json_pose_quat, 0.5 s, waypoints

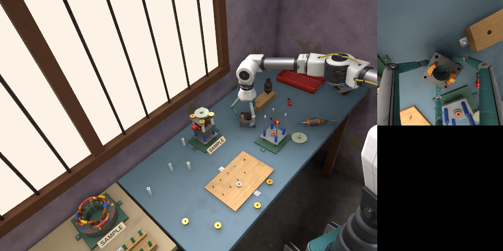R 658 138 31, 0 0 -100, -56 -83 0, 75, tips 0 -38 197, 42 18 199, -43 19 199. Base. Camera -256 657 1004, 72 -16 -68, -35 -92 -15
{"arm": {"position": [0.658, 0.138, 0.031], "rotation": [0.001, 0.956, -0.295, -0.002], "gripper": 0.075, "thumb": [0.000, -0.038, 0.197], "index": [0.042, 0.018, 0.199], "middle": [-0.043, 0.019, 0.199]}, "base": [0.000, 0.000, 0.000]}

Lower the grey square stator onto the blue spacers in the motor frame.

{"arm": {"position": [0.651, 0.136, 0.077], "rotation": [0.001, 0.962, -0.274, 0.002], "gripper": 0.054, "thumb": [0.000, -0.009, 0.190], "index": [-0.022, -0.002, 0.176], "middle": [0.020, -0.002, 0.177]}}
